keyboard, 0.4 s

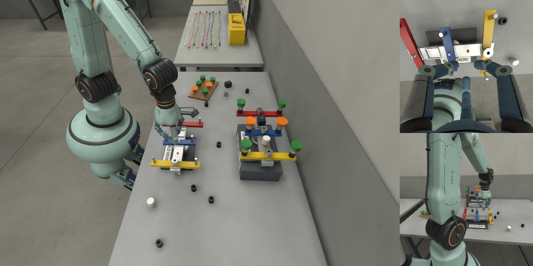R -119 553 512, 1 100 -1, -61 0 -79, 34, tips 0 -25 146, 22 13 147, -22 13 147. Base. Camera 723, -2 73 69, 100 3 0

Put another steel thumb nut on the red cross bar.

> a7 f13 w113 q36
